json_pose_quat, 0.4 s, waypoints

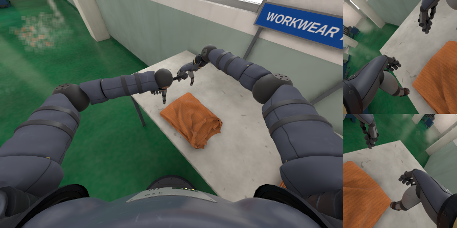R 708 -88 152, -2 -3 -100, 54 84 -4, 70, tips 15 4 125, 21 89 125, 4 89 126, -12 90 122, -26 88 109. L 577 57 152, -3 -1 -100, -92 -40 3, 71, tips 15 -4 125, 21 -89 125, 4 -89 125, -13 -90 121, -27 -88 109. Base. Head 0 55. Camera 123 0 629, 57 0 -82, 0 -100 0
{"right": {"position": [0.708, -0.088, 0.152], "rotation": [0.005, -0.282, -0.959, 0.017], "gripper": 0.070, "thumb": [0.015, 0.004, 0.125], "index": [0.021, 0.089, 0.125], "middle": [0.004, 0.089, 0.126], "ring": [-0.012, 0.090, 0.122], "little": [-0.026, 0.088, 0.109]}, "left": {"position": [0.577, 0.057, 0.152], "rotation": [0.011, 0.836, -0.549, -0.011], "gripper": 0.071, "thumb": [0.015, -0.004, 0.125], "index": [0.021, -0.089, 0.125], "middle": [0.004, -0.089, 0.125], "ring": [-0.013, -0.090, 0.121], "little": [-0.027, -0.088, 0.109]}, "base": [0.000, 0.000, 0.000], "head": [0.001, 0.961]}

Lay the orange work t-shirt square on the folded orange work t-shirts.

{"right": {"position": [0.708, -0.088, 0.103], "index": [0.021, 0.090, 0.125], "little": [-0.027, 0.091, 0.108]}, "left": {"position": [0.577, 0.057, 0.103], "middle": [0.004, -0.090, 0.125], "little": [-0.028, -0.091, 0.108]}, "head": [-0.001, 0.960]}
